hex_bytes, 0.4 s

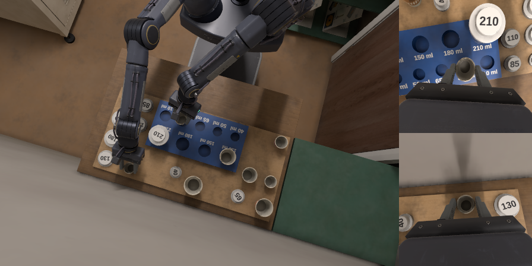R -280 1064 22, -18 79 -59, -96 -1 28, 47. L -68 1022 219, -18 94 -29, -85 0 52, 46. Base. Camera 1119, 0 99 15, 100 0 0

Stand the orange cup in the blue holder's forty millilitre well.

7BF7FD8538017F88009A77997FB91280080080098C800800800
